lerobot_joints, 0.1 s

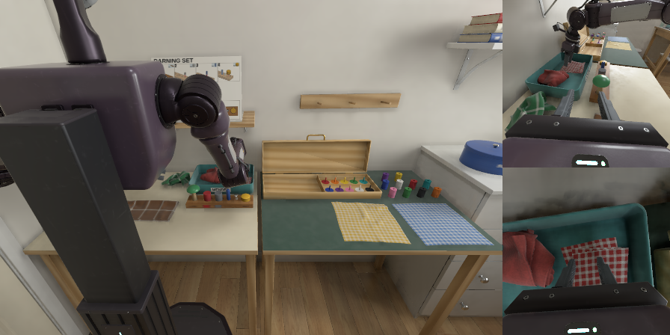R joints 21 11 -8 67 -28 -67 36, 609 -235 845, 30 -1 -95, -5 -100 0, 40. L joints 8 48 -34 95 -44 22 16, 431 82 948, 20 -92 -34, -98 -19 -6, 44. Torso joints 858. Base. Camera -482 -365 1482, 88 3 -48, 2 -100 -2
{"right_j1.pos": 21.1, "right_j2.pos": 10.9, "right_j3.pos": -7.5, "right_j4.pos": 67.2, "right_j5.pos": -28.1, "right_j6.pos": -66.8, "right_j7.pos": 35.7, "right_grip.pos": 36, "left_j1.pos": 7.5, "left_j2.pos": 47.6, "left_j3.pos": -34.1, "left_j4.pos": 95.3, "left_j5.pos": -44.1, "left_j6.pos": 21.9, "left_j7.pos": 15.8, "left_grip.pos": 40, "t1.pos": 858.0, "forward.pos": 0.0, "left.pos": 0.0, "turn_left.pos": 0.0}

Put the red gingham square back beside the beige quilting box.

{"right_j1.pos": 25.7, "right_j2.pos": 9.5, "right_j3.pos": -7.4, "right_j4.pos": 59.1, "right_j5.pos": -28.1, "right_j6.pos": -68.0, "right_j7.pos": 34.7, "right_grip.pos": 36, "left_j1.pos": 7.4, "left_j2.pos": 47.7, "left_j3.pos": -34.1, "left_j4.pos": 95.4, "left_j5.pos": -44.1, "left_j6.pos": 22.0, "left_j7.pos": 15.8, "left_grip.pos": 40, "t1.pos": 858.0, "forward.pos": 0.0, "left.pos": -0.2, "turn_left.pos": 0.0}
